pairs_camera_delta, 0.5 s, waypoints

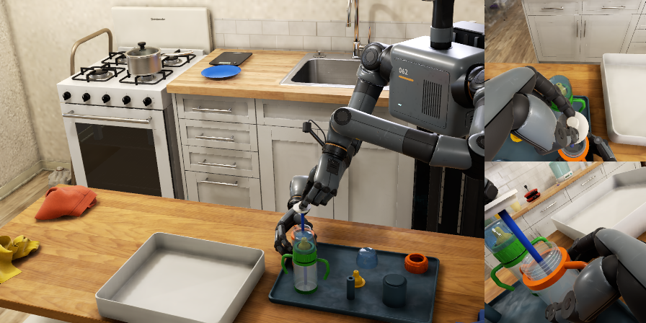R 160 229 1714, 38 72 -58, -92 22 -33, 54, tips 17 11 124, 27 80 125, 6 82 124, -15 77 121. L 164 106 1647, -46 76 46, -3 -53 84, 5, tips 17 -30 124, 25 -60 125, 6 -44 66, -13 -42 59. Base. Camera 1021, -7 -90 -43

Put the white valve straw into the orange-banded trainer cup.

R: position x=+0 y=+0 z=+0 rotation rx=-0.1 ry=+0.0 rz=-0.1 grip=-14 thumb thumb_x=+1 thumb_y=+12 thumb_z=-1 index index_x=-1 index_y=-7 index_z=-1 middle middle_x=+0 middle_y=-4 middle_z=-1 ring ring_x=+0 ring_y=-2 ring_z=+0 | L: position x=+3 y=+38 z=+19 rotation rx=+0.0 ry=+0.5 rz=+0.2 grip=-5 thumb thumb_x=+1 thumb_y=-5 thumb_z=-1 index index_x=+0 index_y=+5 index_z=-1 middle middle_x=+0 middle_y=+0 middle_z=+1 ring ring_x=+0 ring_y=+0 ring_z=+1 | base forward=+0 left=+0 turn_left=+0.0
